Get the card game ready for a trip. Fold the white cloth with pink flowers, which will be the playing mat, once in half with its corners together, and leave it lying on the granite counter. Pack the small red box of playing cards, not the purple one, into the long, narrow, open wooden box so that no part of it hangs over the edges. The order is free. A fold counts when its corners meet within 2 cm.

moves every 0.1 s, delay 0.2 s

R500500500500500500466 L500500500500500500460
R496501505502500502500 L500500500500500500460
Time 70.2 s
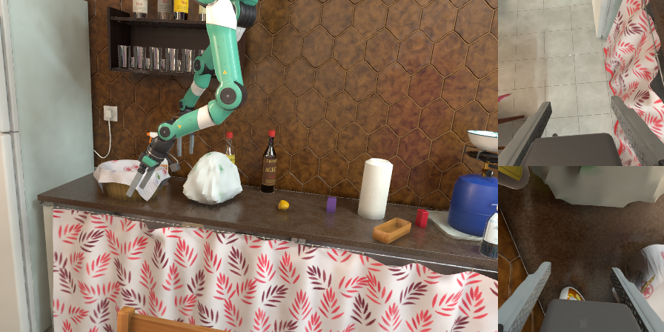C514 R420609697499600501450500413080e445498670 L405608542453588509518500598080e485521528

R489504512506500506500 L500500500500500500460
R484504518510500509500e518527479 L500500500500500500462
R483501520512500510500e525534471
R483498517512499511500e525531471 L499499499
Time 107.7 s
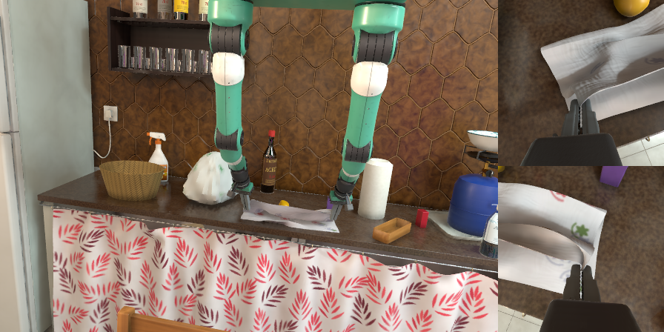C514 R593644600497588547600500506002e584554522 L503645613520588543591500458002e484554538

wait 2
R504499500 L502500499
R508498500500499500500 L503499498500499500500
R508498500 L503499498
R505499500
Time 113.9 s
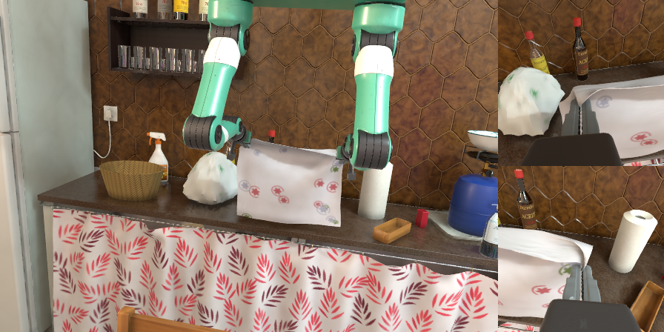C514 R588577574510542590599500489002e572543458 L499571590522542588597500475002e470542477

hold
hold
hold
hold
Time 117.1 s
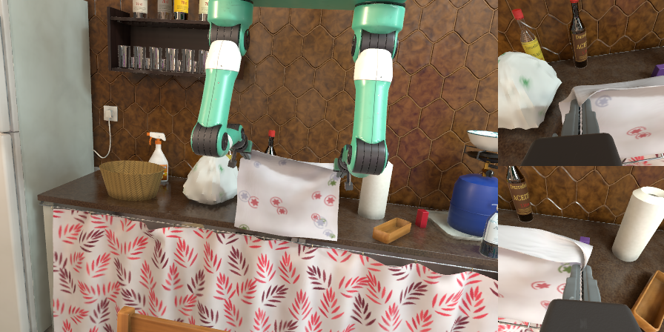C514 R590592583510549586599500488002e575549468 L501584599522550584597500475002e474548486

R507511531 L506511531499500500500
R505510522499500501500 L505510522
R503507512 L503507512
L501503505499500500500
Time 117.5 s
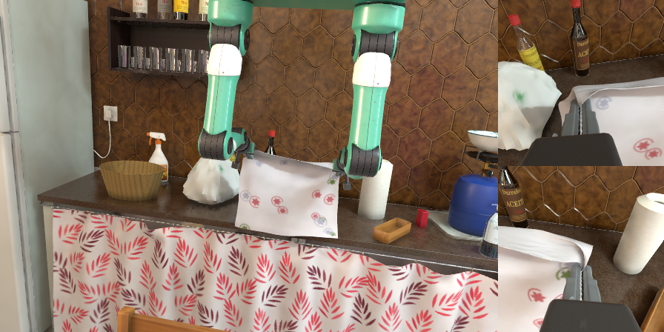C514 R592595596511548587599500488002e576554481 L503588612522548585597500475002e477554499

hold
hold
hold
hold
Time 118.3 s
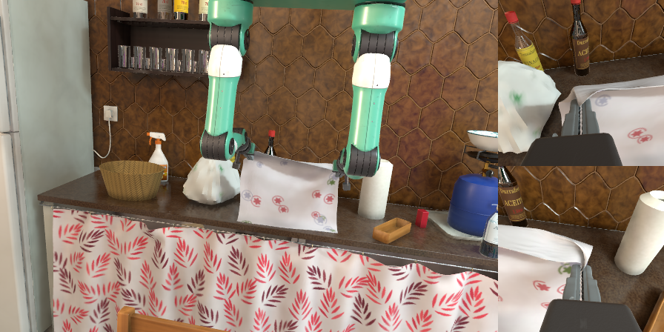C514 R592596598510548587599500488002e577555485 L504589614522549584597500475002e478555502

hold
hold
hold
hold
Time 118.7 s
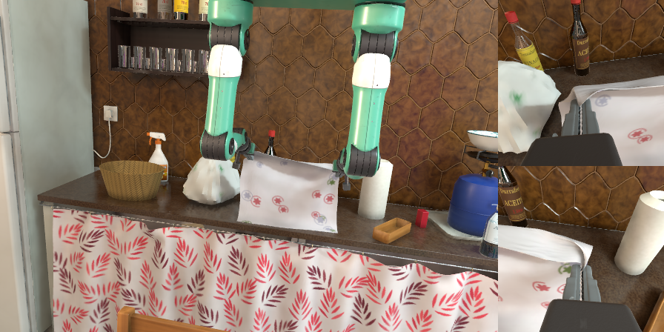C514 R592596598510548587599500488002e577555485 L504589614522549584597500475002e478555502

hold
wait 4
R501505508499499499500 L500504505500499500500
R502511517499498499500 L500509511499498500500
R503519529498496499500 L501516520497498500500
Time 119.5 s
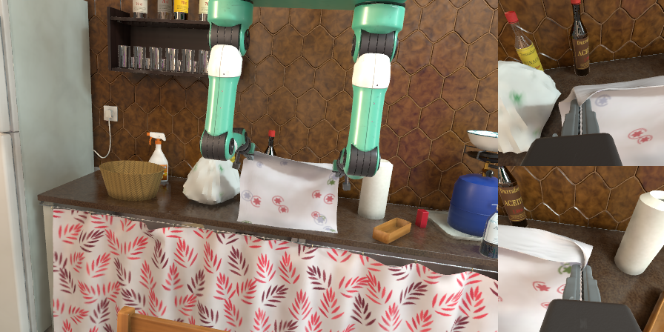C514 R592596598510548587599500488002e577555485 L503589614522549585597500475002e478555502

R504526536497496499500 L502522527496498501500
R504530540496496499500 L504527532495498501500
R504531540496497500500 L505529534494499502500
R504532538496499500500 L506531535493500502500
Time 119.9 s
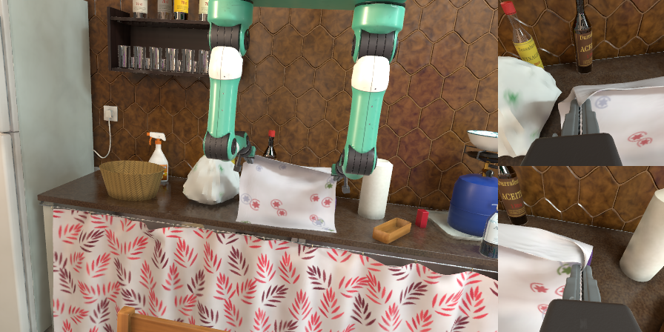C514 R593604609507550586600498493002e578556495 L504595622520551583597499477002e479556509

R505532537496500499500 L506532534493501503500
R504531534495501498500 L506531532493501502500
R504530530493501498500 L506530528494501502500
R502529524491501499500 L505528524494501502500
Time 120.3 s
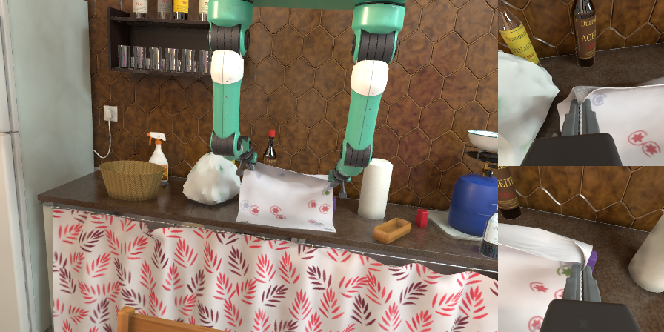C514 R594616623506554584600497495002e581556514 L506607635519558579597500477002e482556526

R502526519488500499500 L505528520494501502500
R501522511485499500500 L504528516492502502500
R500519504483498500500 L503529511491502503500
R499519493485497499500 L500532500489502504500
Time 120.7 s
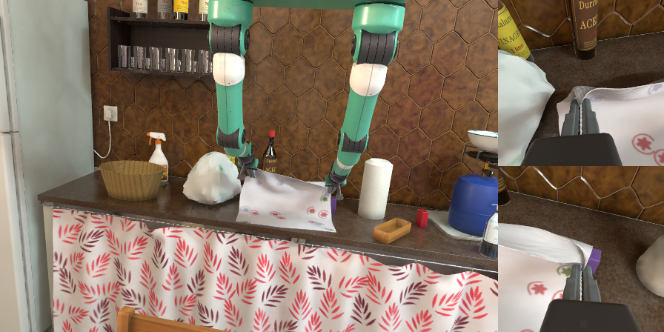C514 R595625632508563577600494495002e584549535 L507617644519565574597500475002e485553541

R498520484488497498500 L498536487487503505500
R498523475490497498500 L494535471486504504500
R498524470491497500500 L491530461488504504500
R498523466491496502500 L490525454490504503500
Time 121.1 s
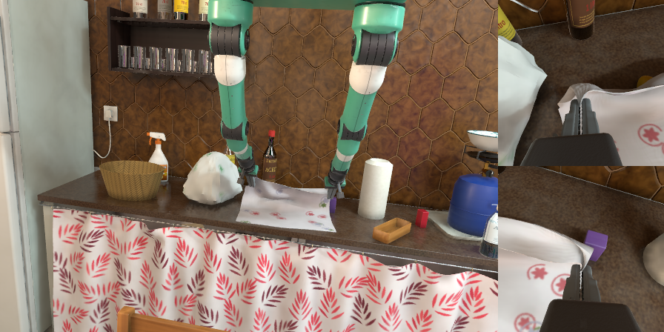C514 R594632629507575565600492499002e585541547 L508629643518575564596501472002e487549554

R497520462490495504500 L490523451491504503500
R496516460490494505500 L490521450491503503500
R495511460490494505500 L490519452492503503500
R496508466492494504500 L492516459493502503500
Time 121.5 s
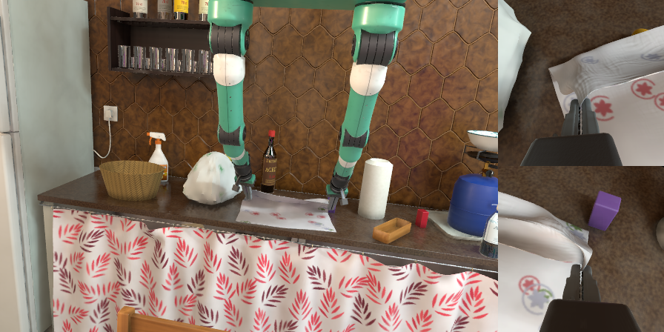C514 R594640617502583556600494505002e586546541 L504639626518583552594500467002e486552546

R497506474494496502500 L494512470495501502500
R499504486496498501500 L497507484
hold
hold
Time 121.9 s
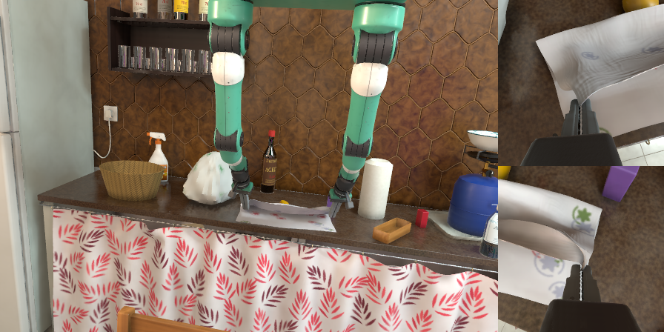C514 R593644605495588547599499512002e586551529 L502644612516588545594500465002e484555536

L500500500
hold
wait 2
R498499497500499500500 L497500495499500500500
R496498493 L495500489
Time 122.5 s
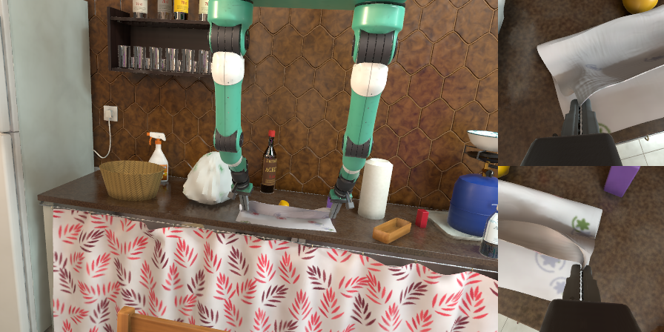C514 R593644604495588546599500512002e586551529 L502645611516588545594500465002e484555535

R495498490501498500500 L493500484
R495498490 L493500484
L495499490
R499499498
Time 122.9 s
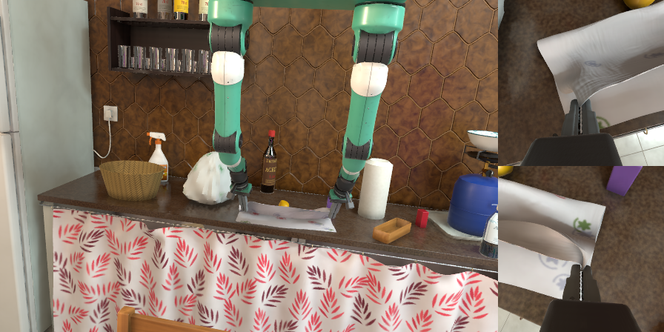C514 R592643602494588546599500513002e585553525 L501645608516589544594500465002e483556531

hold
hold
hold
hold
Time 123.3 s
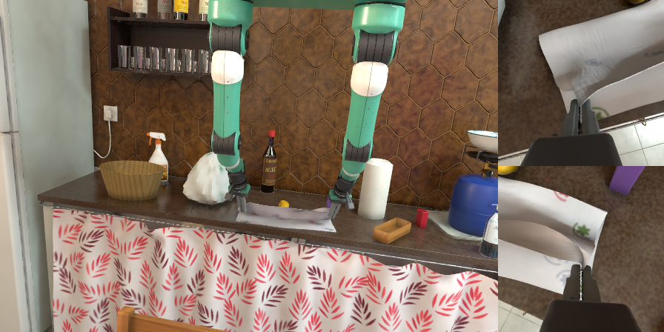C514 R591643601494588547599500514002e584553523 L499645605516588544594500465002e482556528

hold
R500500500500500500540 L500500500500500500540
R500500500500500500540 L500500500500500500540
R500500500500500500540 L500500500500500500540
R500500500500500500540 L500500500500500500540
L500500500500500500533
hold
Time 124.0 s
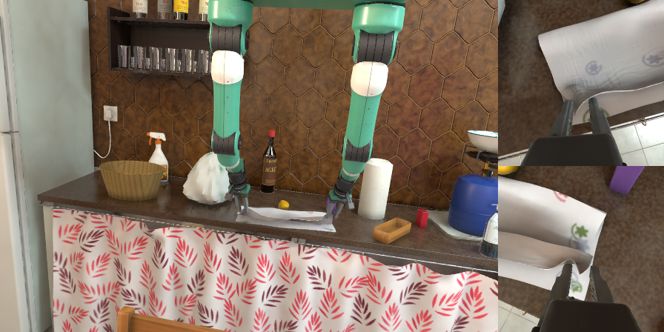C514 R591643601494588547599500514030e584553523 L499645605516588544594500465027e482556528

hold
hold
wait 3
R499496491 L499496491500499500500
R497492482 L498492482
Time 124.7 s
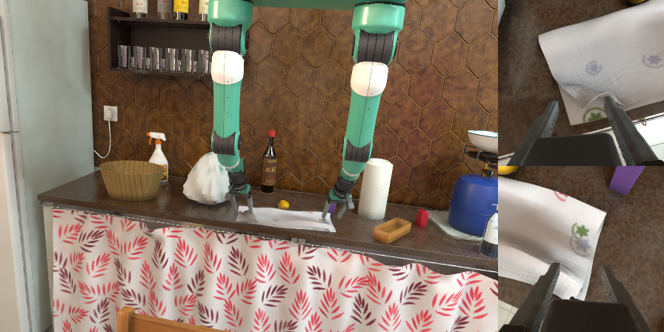C514 R591643601494588547599500514056e584553523 L499645605516588544594500465060e482556528

R496489474499500501500 L497489474500499499500
R496489475 L496489475
R498492484 L498492484
hold
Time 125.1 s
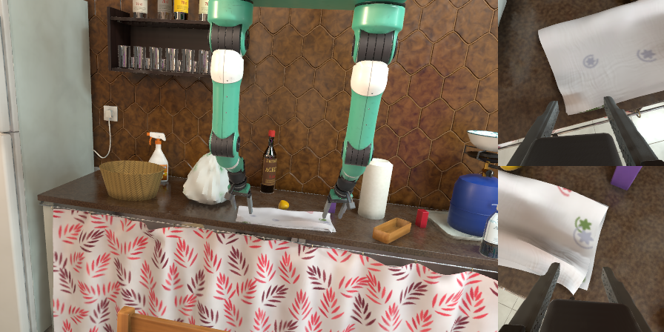C514 R590640595493588547599500514056e583555515 L499642600516588544594500466060e481557521

hold
hold
hold
R500503499500502500460
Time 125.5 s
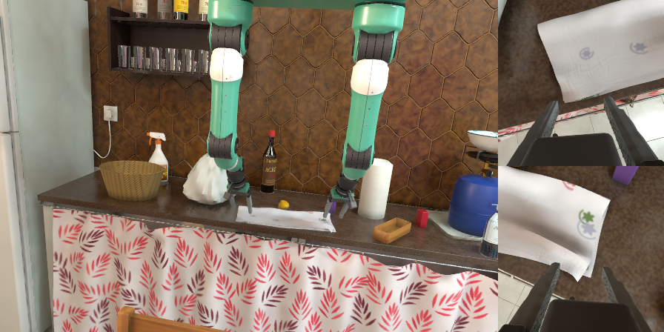C514 R590638591493588546599500514056e581556510 L499640596516588544594499466060e481557516

R500505499500504500460
R499509497500507500460
R499511496500509500460
R499513496500508500470
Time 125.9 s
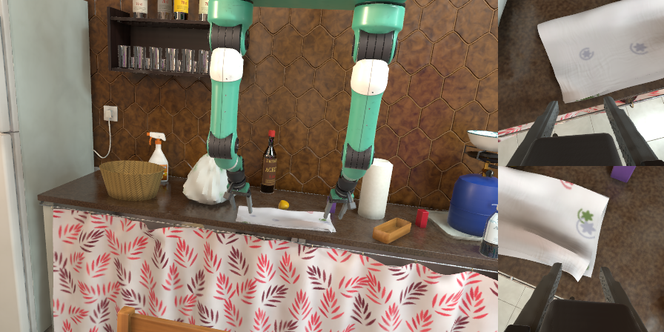C514 R590640591494588547599501511043e581556510 L499640596516588544594499466060e481557516

R500514496500506500500
R500514498
R501514499500502499500
R500514500
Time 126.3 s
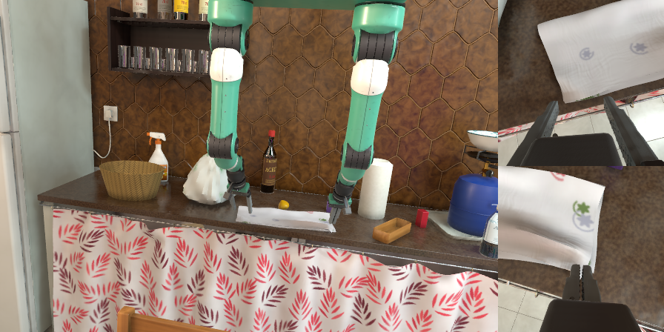C514 R590645590499588547600501502002e581556511 L499640596516588544594499466060e481557516

R500514500
R500511500
R500508500
hold
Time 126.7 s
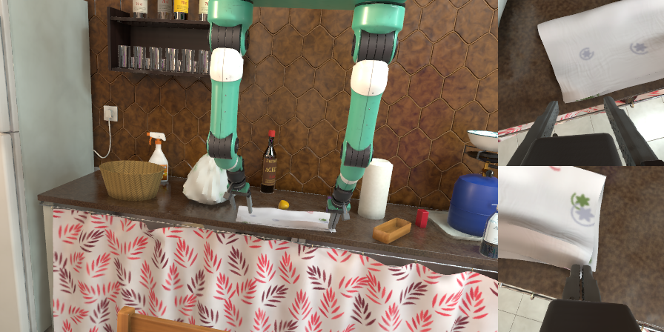C514 R590650590500588547600500501002e582556514 L499640596516588544594499466060e481557516

R500502500
hold
hold
hold
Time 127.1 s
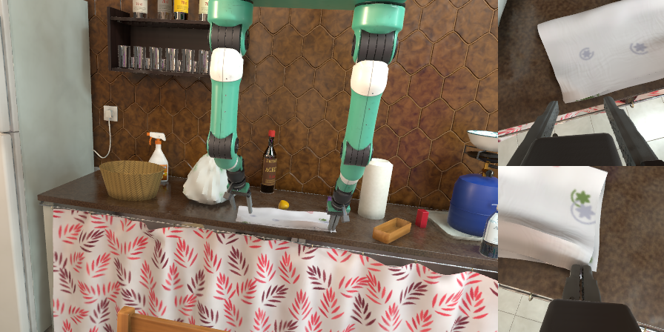C514 R590651589500588547600500501002e582555516 L499640596516588544594499466060e481557516

R500501500
R500502500
R500503500
R500504500
R500504500
R500504500
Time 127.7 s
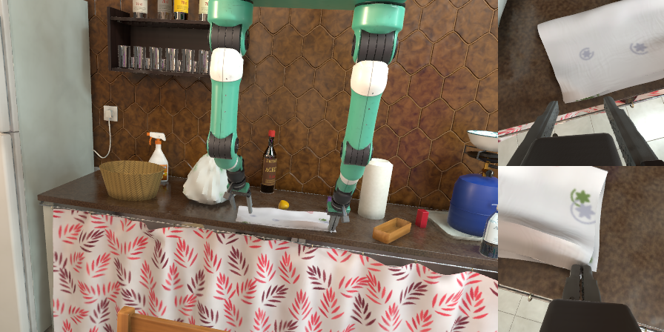C514 R590652590500588547600500501002e582555517 L499640596516588544594499466060e481557516

R500504500
R500500500
hold
hold
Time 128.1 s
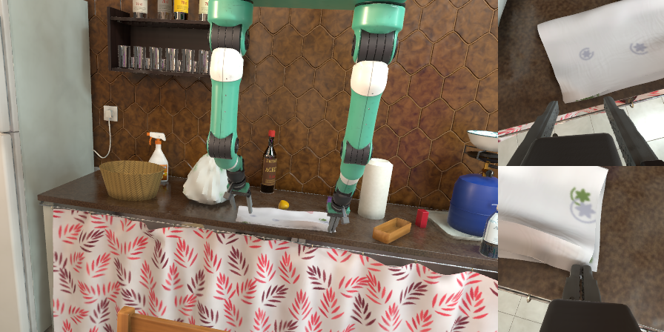C514 R590653590500588547600500501002e582555518 L499640596516588544594499466060e481556516

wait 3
R501500500
R502500501
R505500502
R507500503
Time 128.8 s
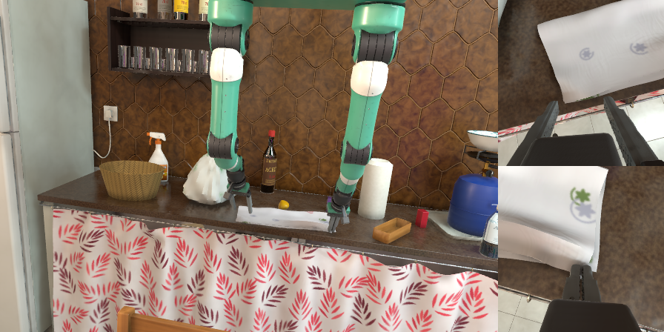C514 R590653590500588547600500501002e582555518 L499640596516588544594499466060e481557516

R508501503
R507501503
R506500503
R505500502
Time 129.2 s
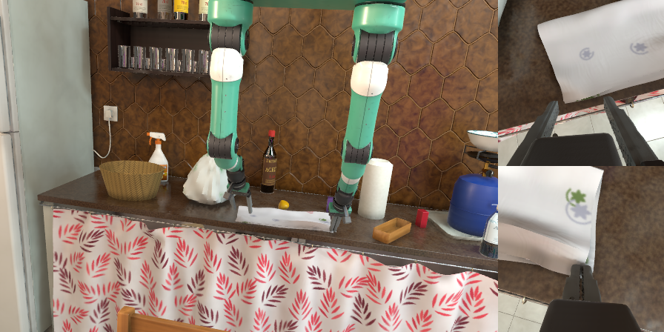C514 R592653591500588547600500501002e583554520 L499640596516588544594499466060e481557516

hold
R502501501
hold
hold
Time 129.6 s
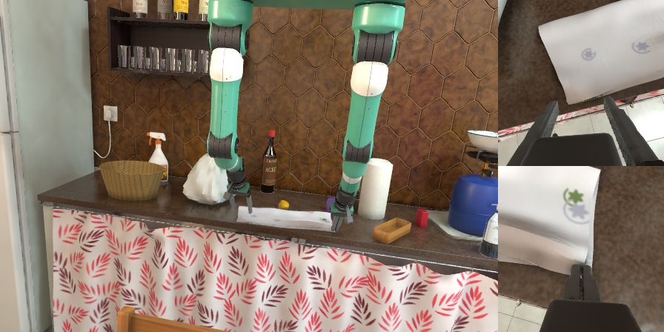C514 R594653592500588547600500501002e584554522 L499640596516588544594499466060e481557516

hold
R500489500
R500477499
R500469498
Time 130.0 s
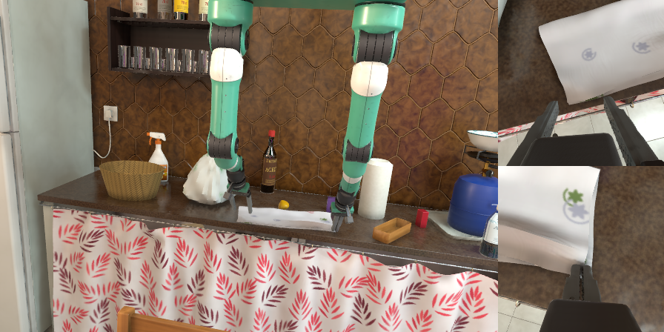C514 R594653592500588547600500501002e584554522 L499640596516588544594499466060e481557516

R500469498
R500479500
R500490500
hold
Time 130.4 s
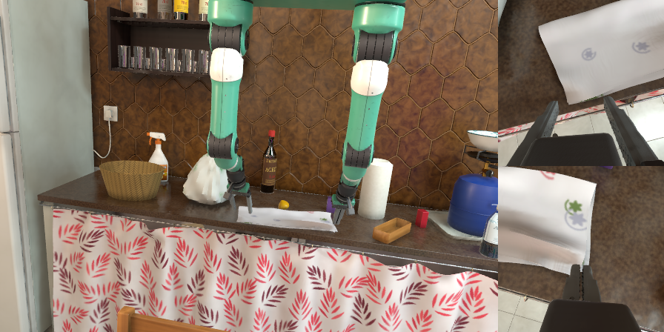C514 R594643591500588547600500501002e582556512 L499640596516588544594499466060e481557516

hold
hold
R499502500503500500500 L501503505
R498504500506501500500 L502506511
R497507500510503501500 L504510520
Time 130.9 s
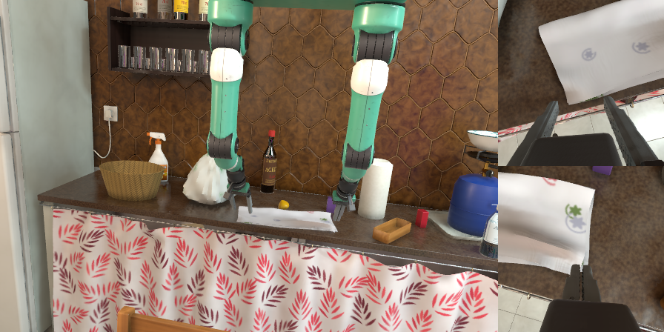C514 R594641591500588547600500501002e582556511 L499640596516588544594499466060e481557516

R497509500513504501500 L505513525
R497511499514504500500 L505515526
R498512499512504499500 L504516524
R499515498508503499500 L502517516
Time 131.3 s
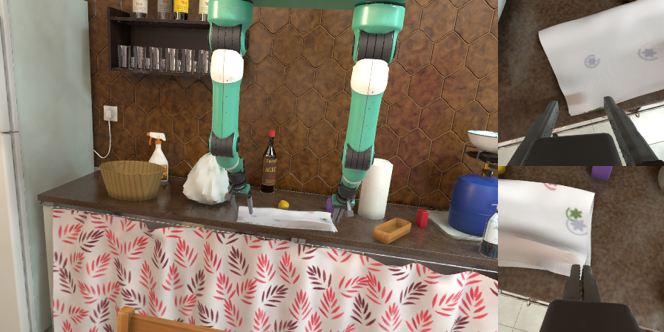C514 R593643591500583556600501498002e581556508 L500644602516588544594499466060e482557524

R500516499 L501516508
R501513499501501499500 L500513502
R501509499 L500509500
R501506500 L500506500
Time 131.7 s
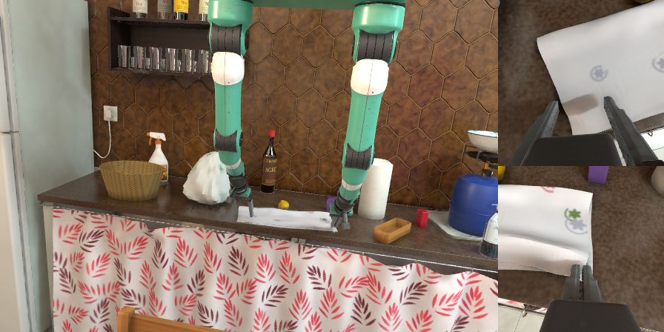C514 R593648591503576565600501494002e581556511 L500650609516588544594499466060e484555536

hold
R500502500 L500502500
hold
hold
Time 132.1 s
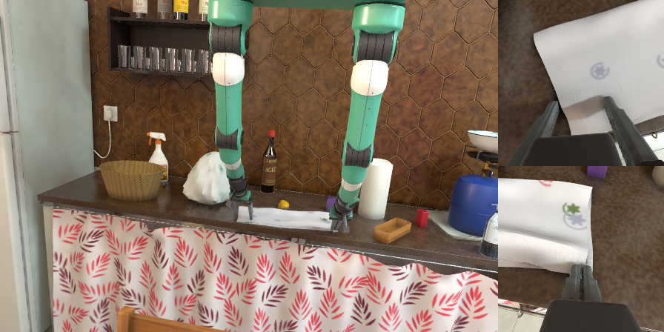C514 R593651591504576565600500494002e582556514 L500652609516588544594499466060e484554539

L500500500500500500497
L500500500500500500509
hold
hold
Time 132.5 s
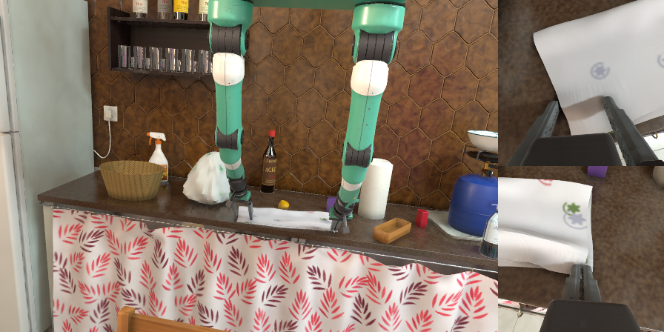C514 R593651591504576565600500494002e582556514 L500653609516588544594499466060e484554540

hold
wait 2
R500502500
R500503501
R500504501
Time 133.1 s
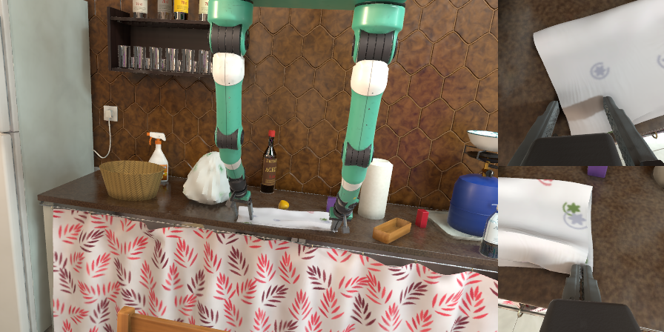C514 R593651591504576565600500494002e582556514 L500653609517588544594499466060e484554540

R500503500
R500504500
Re502498507 Le500500500
hold
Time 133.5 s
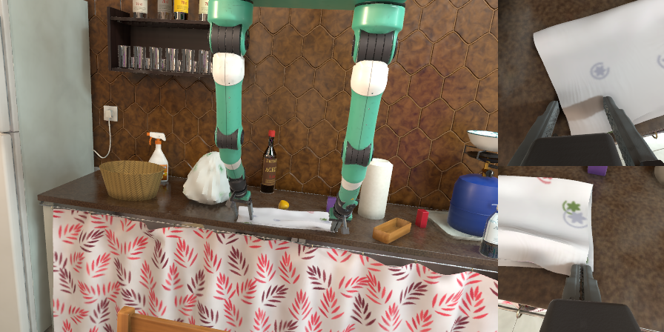C514 R593652591504576565600500494002e583555516 L500653609517588544594499466060e484554540

R499500498e499500498
hold
hold
hold
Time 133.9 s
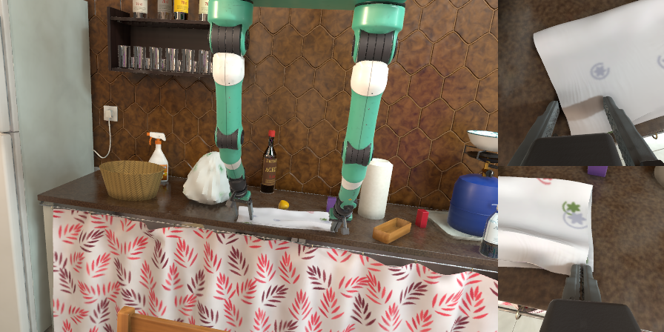C514 R593652591504575566600500494002e583555517 L500653609517588544594499466059e484554540

hold
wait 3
L500501500
hold
R501501500
